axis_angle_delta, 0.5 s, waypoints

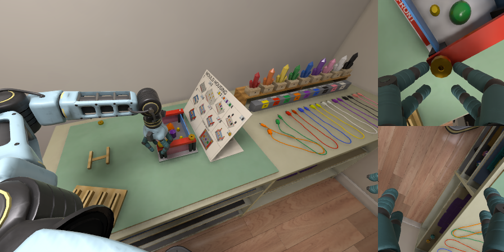R 431 -339 274, 0 0 -100, 24 97 0, 112, tips 19 -66 131, 19 66 131, -19 66 131, -19 -66 131. L 398 310 118, 0 1 -100, 20 -98 -1, 31, tips 19 24 131, 19 -23 131, -19 -23 131, -19 23 131. Base. Head 27 45. Camera 125 37 605, 63 32 -71, 45 -89 0

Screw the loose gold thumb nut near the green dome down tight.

right position: 0.0 0.0 0.0; rotation: 1.00 -0.05 0.00 0.1; index: 0.0 0.0 0.0; middle: 0.0 0.0 0.0; ring: 0.0 0.0 0.0
left position: 1.6 -1.6 0.0; rotation: 0.00 0.00 1.00 69.8; thumb: 0.0 0.0 0.0; index: 0.0 0.0 0.0; ring: 0.0 0.0 0.0
base: 0.0 0.0 0.0
